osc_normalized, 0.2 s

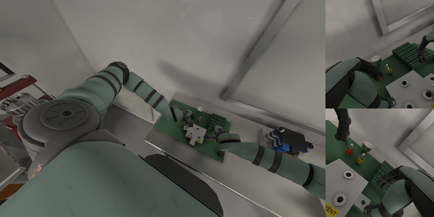R 419 -59 75, 1 17 -99, 100 6 2, 48, tips 13 9 104, 18 70 105, 4 70 105. L 411 70 107, 3 -40 -91, -100 -6 -1, 47, tips 12 -9 104, 18 -69 105, 4 -69 105. Base. Head 33 54. Camera 56 40 674, 50 32 -81, 54 -84 0

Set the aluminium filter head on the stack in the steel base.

[0.000, 0.003, 0.000, 0.000, 0.000, 0.000, -0.19, 0.000, 0.000, 0.000, 0.000, 0.000, 0.000, 0.000, 0.000, 0.000, -0.006, 0.034, -0.153, -0.014, 0.002, 0.001, -0.18, 0.000, 0.000, 0.000, 0.000, 0.000, 0.000, 0.000, 0.000, 0.000, 0.000, 0.000, 0.000, 0.000, 0.000]
